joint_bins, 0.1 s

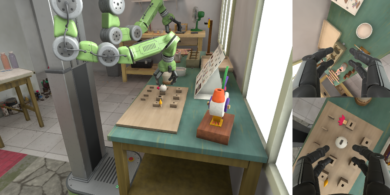R joints -33 -12 75 40 64 -125 51, 402 120 106, -17 30 -94, 87 50 0, 58, tips 19 -37 146, 18 36 146, -18 37 146, -18 -37 146. L joints 62 -9 86 55 61 -125 21, 387 626 321, 49 30 -82, -70 -43 -57, 40, tips 18 28 146, 18 -28 147, -18 -28 146, -18 28 146. Torso joints 715. Base. Camera 611 -917 490, -27 87 -41, 96 28 -4

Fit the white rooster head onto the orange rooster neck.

127 129 126 128 127 130 127 118 128 128 128 128 128 128 128 128 128 128 128 128 128 128 128 128 128 128 128 81 128 128 128 128 128 128 128 128 128 128 128 128 128 128 128 128
